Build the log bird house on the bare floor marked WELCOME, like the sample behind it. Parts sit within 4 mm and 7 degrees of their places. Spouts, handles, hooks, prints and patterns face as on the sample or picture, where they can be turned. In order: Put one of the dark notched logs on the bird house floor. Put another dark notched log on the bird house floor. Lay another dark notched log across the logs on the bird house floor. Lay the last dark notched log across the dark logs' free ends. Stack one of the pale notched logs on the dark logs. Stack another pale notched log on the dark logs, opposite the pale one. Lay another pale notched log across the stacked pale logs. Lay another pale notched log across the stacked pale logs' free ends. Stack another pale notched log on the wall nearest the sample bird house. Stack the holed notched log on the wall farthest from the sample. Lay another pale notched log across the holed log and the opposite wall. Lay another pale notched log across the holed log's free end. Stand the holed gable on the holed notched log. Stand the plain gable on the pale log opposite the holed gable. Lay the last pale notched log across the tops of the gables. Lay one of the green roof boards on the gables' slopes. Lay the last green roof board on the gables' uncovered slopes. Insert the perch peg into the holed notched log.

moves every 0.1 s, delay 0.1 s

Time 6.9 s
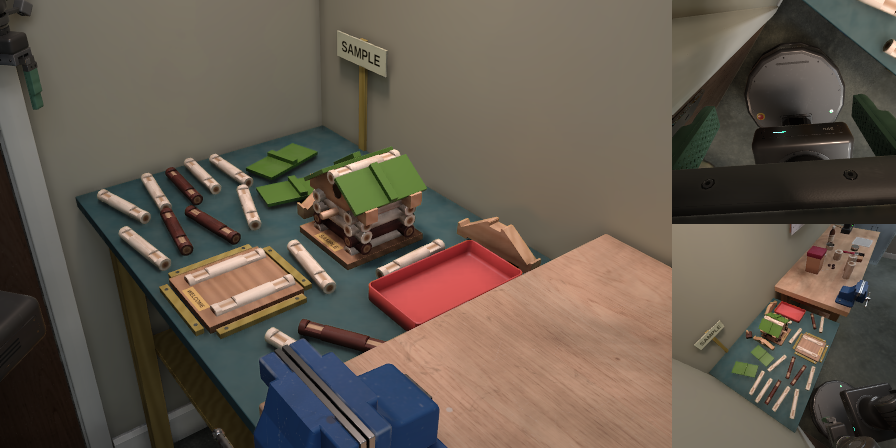C532 R349622555500600500596500472110e333529471

hold
B500498496
B502491487
B503483474
B504474461
B504467449
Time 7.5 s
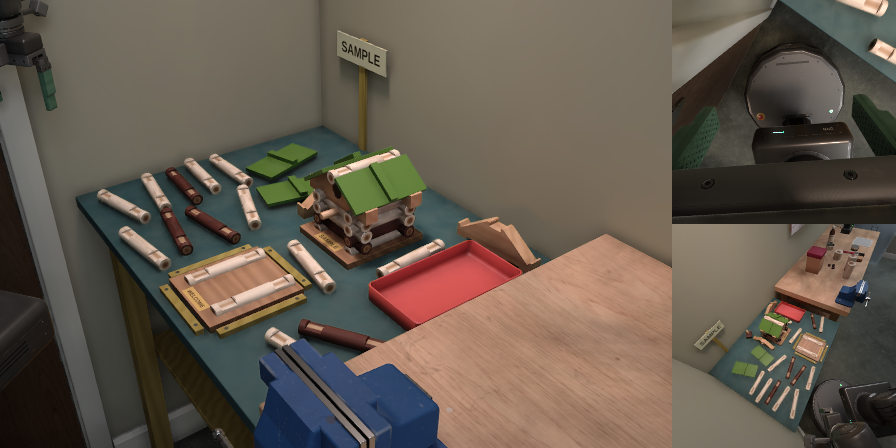C532 R359622554500600500594500467110e337529470

B505461440
B506457433
B506454428
B505453426
B505453426
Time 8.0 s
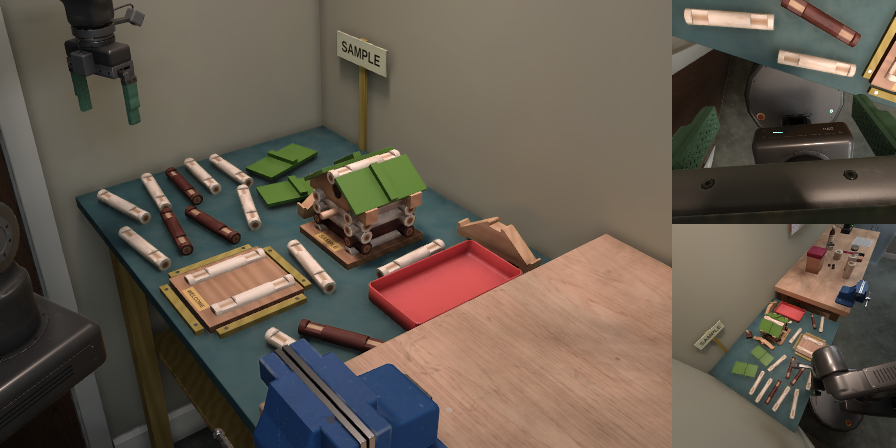C532 R409622536500600500582500442110e366529461

B506454429
B506457434
B505462441
B504468450
B503475461
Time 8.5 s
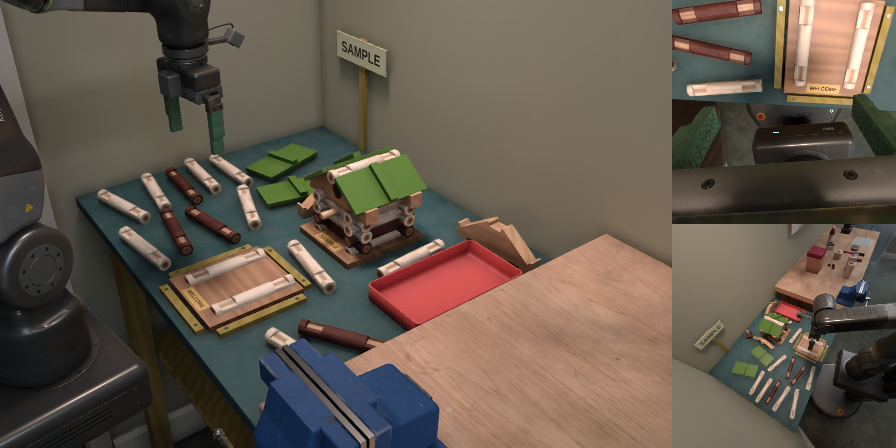C532 R444622511500600500567500426110e384529450

B502483473
B502492486
hold
hold
hold
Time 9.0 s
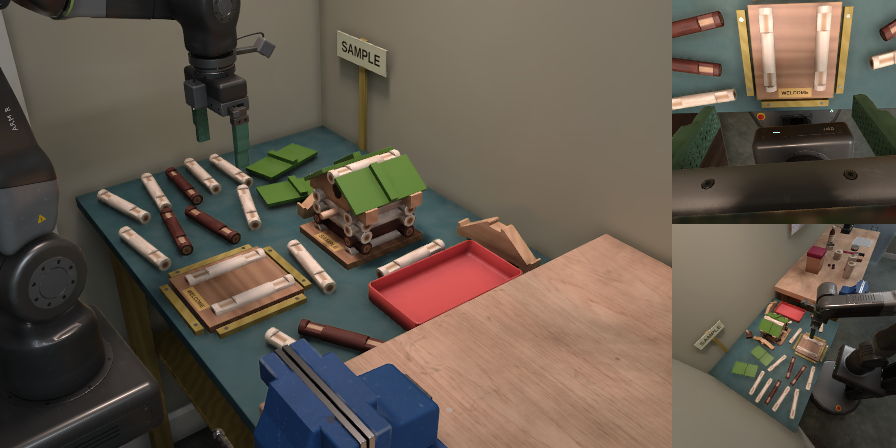C532 R454622503500600500562500421110e391529444

hold
R501500499500500500460
R504504496500503500460
R509509492500506500460
R516515486500510500460
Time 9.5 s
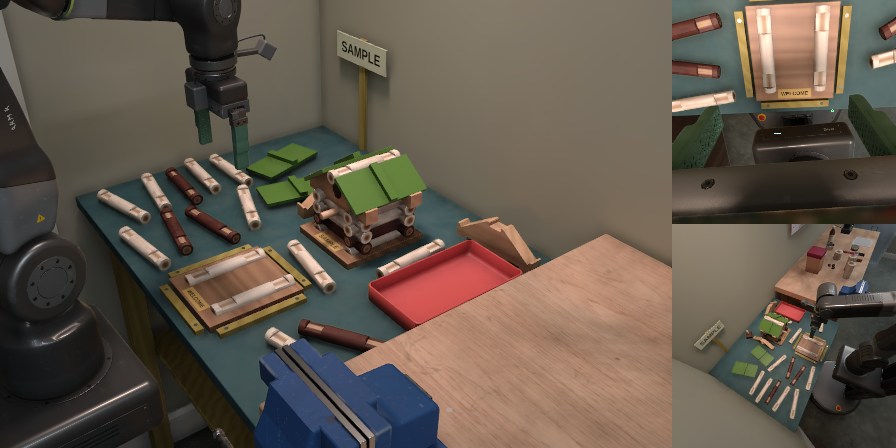C532 R455623502500600500559500419093e391529444

R522519482500514500466
R526522479500516500500
R527524478500517500500
R528525477500517499500
R528525477500517499500
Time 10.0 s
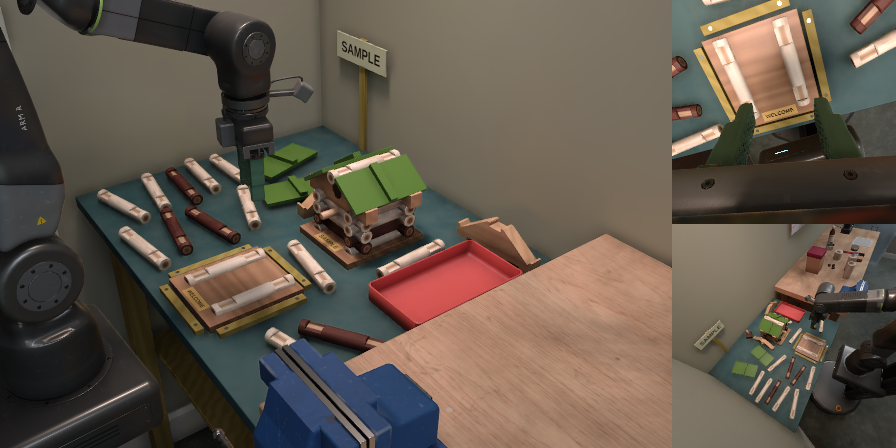C532 R467635491499600500534501406048e397529451

R527525476499518500500
R527525476499518500500
R528525477500517499500
R527525477500517499500
R527525477500518500500
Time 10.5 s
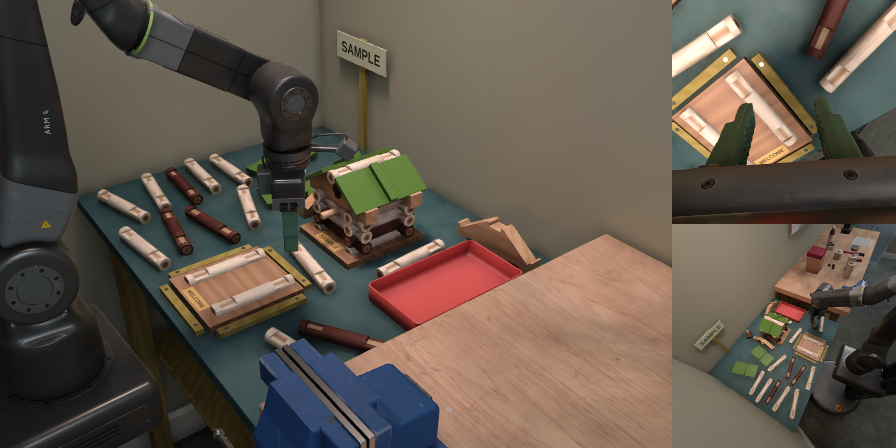C532 R483649477500600500502500400048e412531458

R527525477500518500500
R528525477499517499500
R527524477499516499500
R522525480500515499500
R517524485500512499500
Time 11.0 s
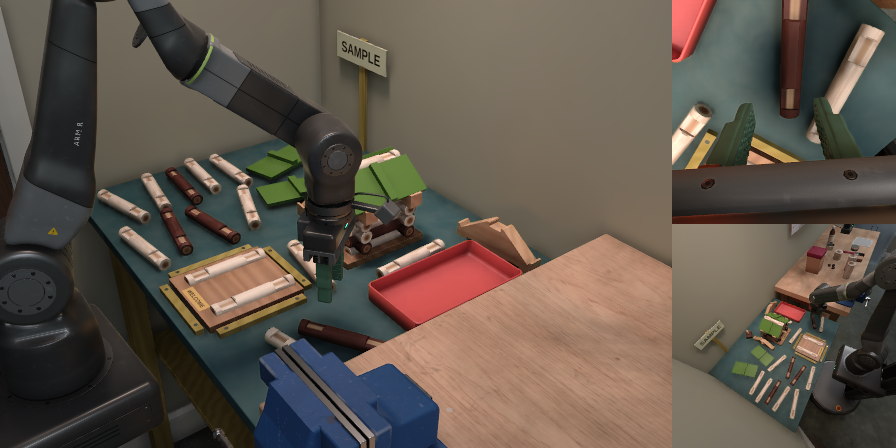C532 R497663464499600500469500405048e431537460

R510520492500507500500
R504514497
R500507499
hold
hold
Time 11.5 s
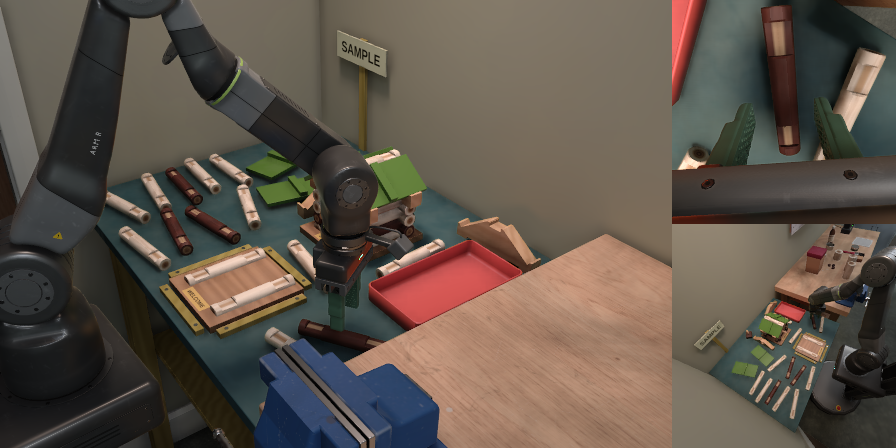C532 R501672461499600501461500408048e442542461

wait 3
R498499500
hold
R498499501
hold
hold
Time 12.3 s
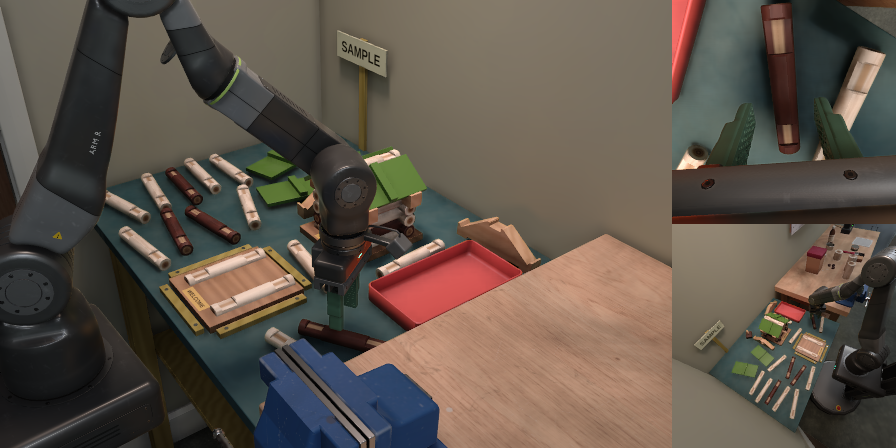C532 R501671461500600500461500408048e442542461

R500507499
R500515499
R500522500
R499523500
R499519500
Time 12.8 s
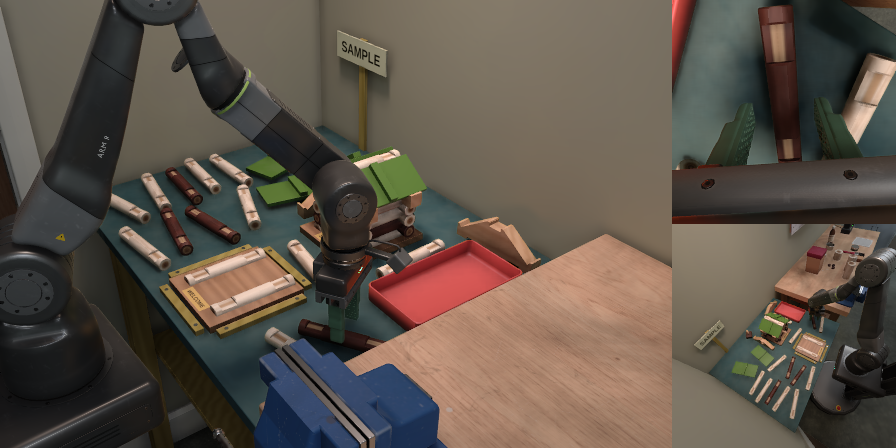C532 R501679461499600500461500408048e446544462

R499513500
R499507500
hold
hold
R499499500499500499460
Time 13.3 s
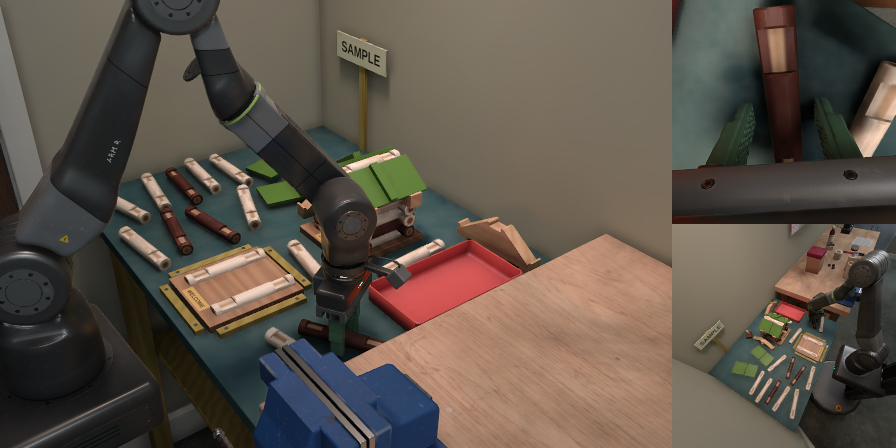C532 R501684461499600500461500408048e451548464

R499499500499500499460
R498499500500500500460
hold
R499499500500500500464
hold
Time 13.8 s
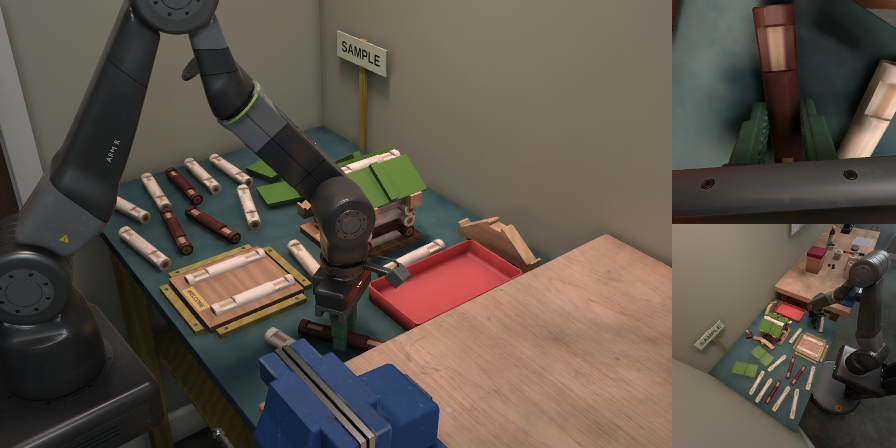C532 R501684461500600500461500408024e451547464

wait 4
R499492500
R499484501500501500500
R495475505500503500500
R488471512500505500500
R479476523500508500500
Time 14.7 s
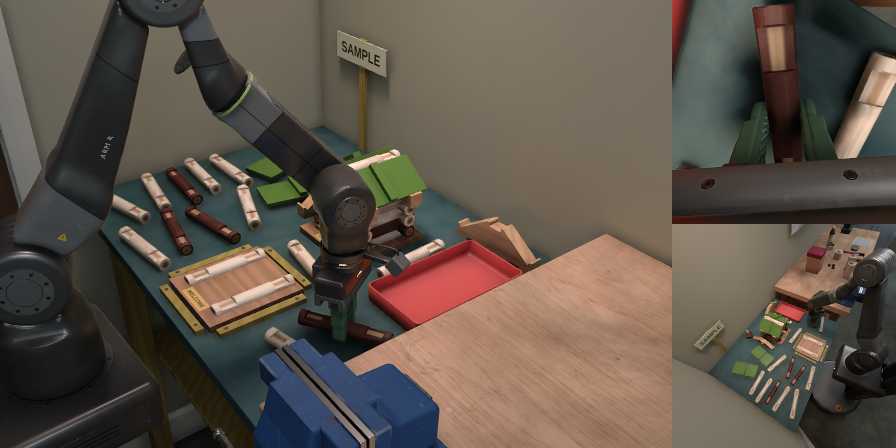C532 R501678462500600500459500409024e446544463

R471486533500512500500
R467494538500514500500
R467497539501514500500
R467497539501514500500
R467497538501515500500
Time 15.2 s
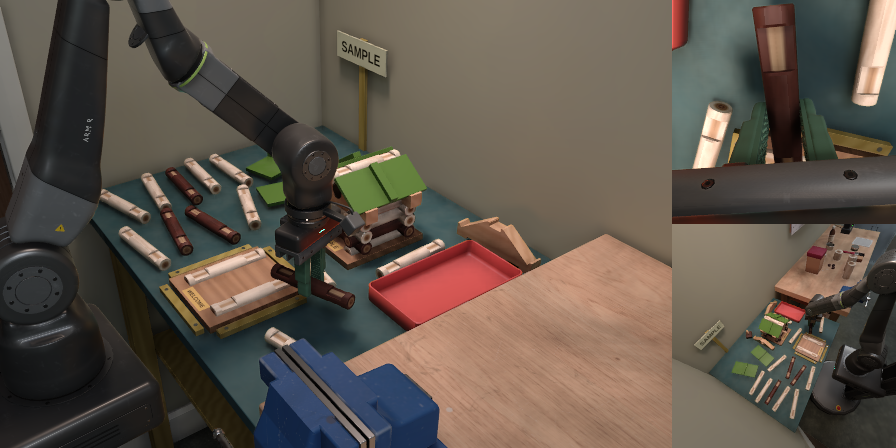C532 R485670482500600499438500422024e429538470

R467498538501515500500
R468499538501514500500
R472502533501512501500
R477505527501510501500
R486510516500506501500
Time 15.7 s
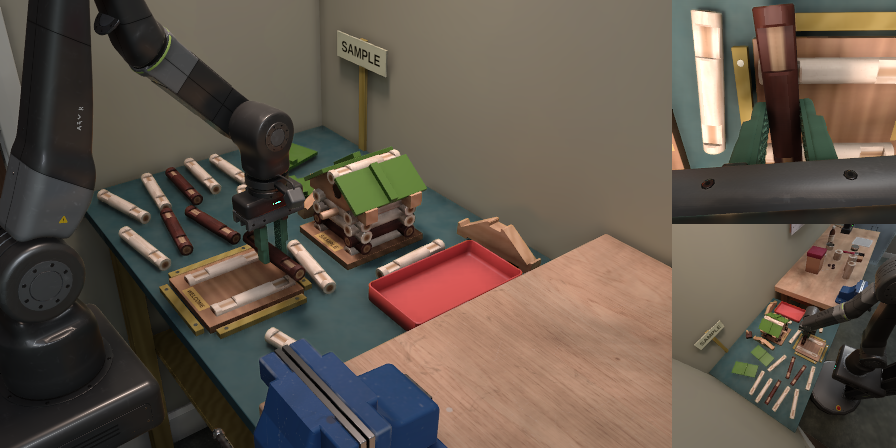C532 R470670501500600500421500438024e421537475

R494512507500503500500
R499508501
hold
hold
hold
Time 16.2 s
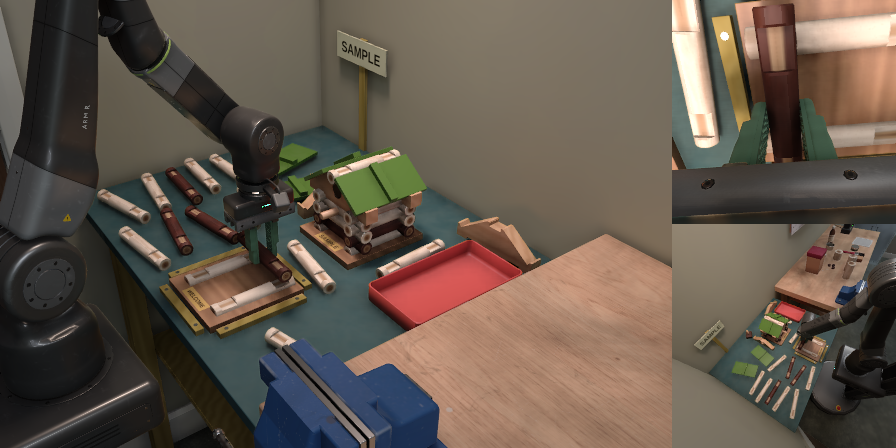C532 R466674505500600500417500444024e422538480

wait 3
R500499499
hold
hold
R500500500
R500501500
R499505500
R499508500
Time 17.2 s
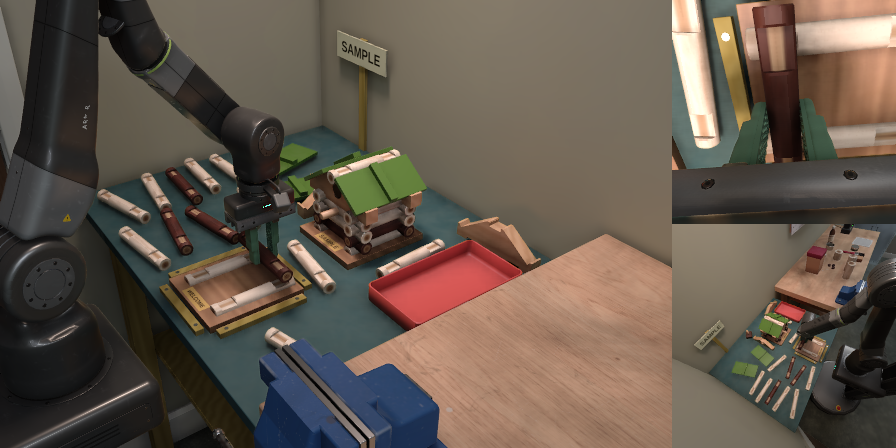C532 R467675505500600500418500443024e422539480

R499510500
R499510500
R499508500
R499506500500500500521
R499504499
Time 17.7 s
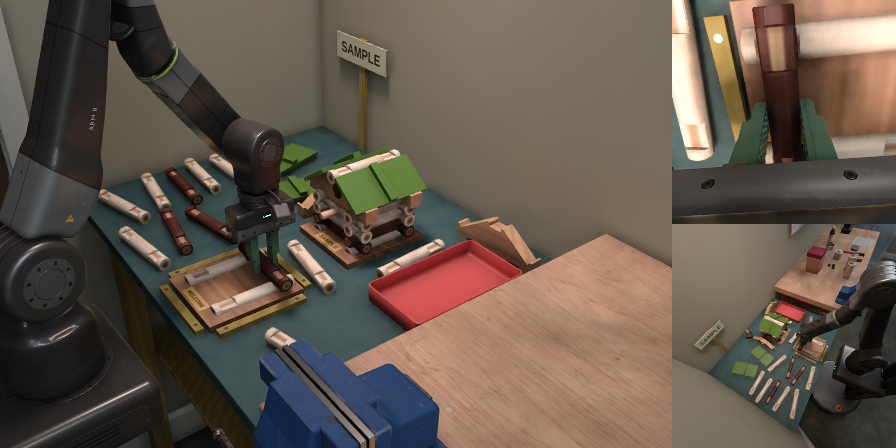C532 R466680506500600500417500443024e425541484

R500501499
hold
hold
hold
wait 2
R499491500
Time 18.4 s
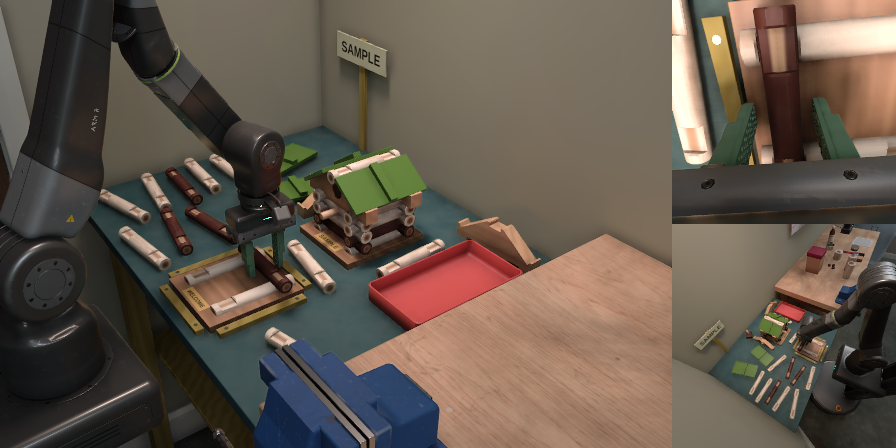C532 R466681506500600500417500443045e426541484

R498482501500499500503
R493474507
R487471516500498500500
R478479528500496500500
R471491538501495500500
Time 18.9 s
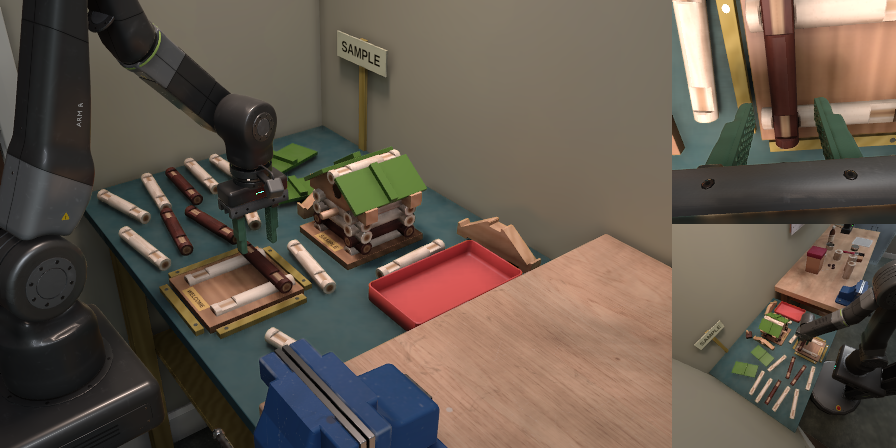C532 R463669511500600500419500441048e418537479

R467498543501495500500
R467499543500495500500
R467500542500494501500
R468501542501494501500
R471503538501495500500
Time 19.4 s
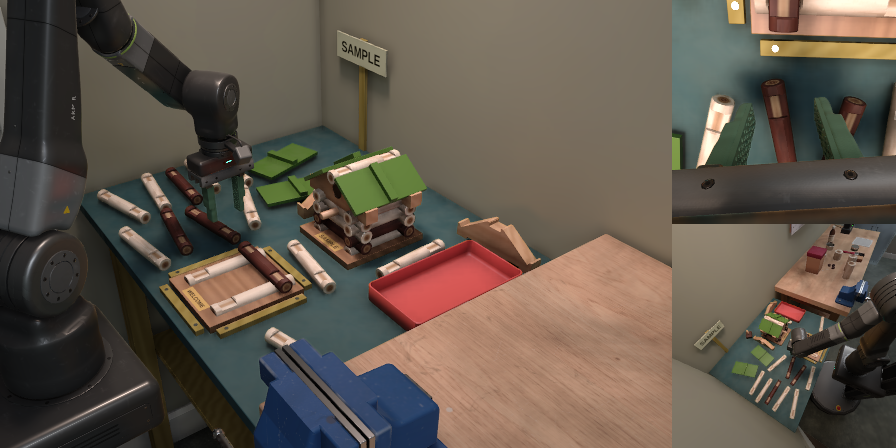C532 R445668535500600500426500433048e410538487

R475506531500496500500
R485511518
R494513508
R499508501
R500502499
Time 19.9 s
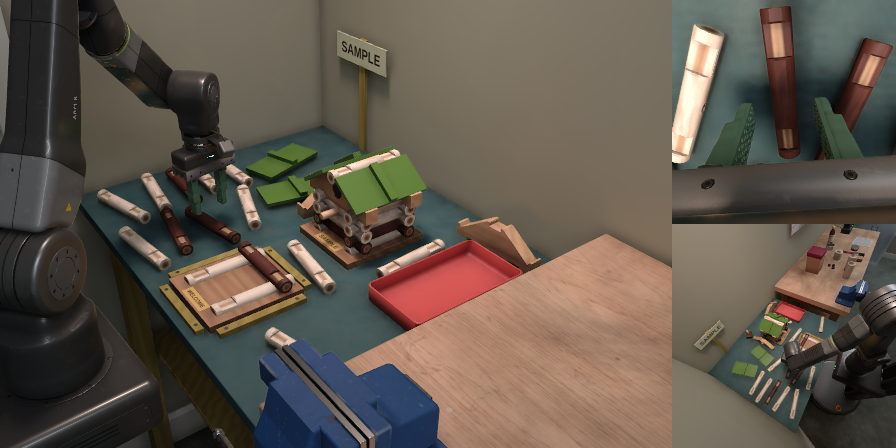C532 R437673547500600500429500430048e406542497

hold
hold
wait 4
R501506498
R501513499
R500518499
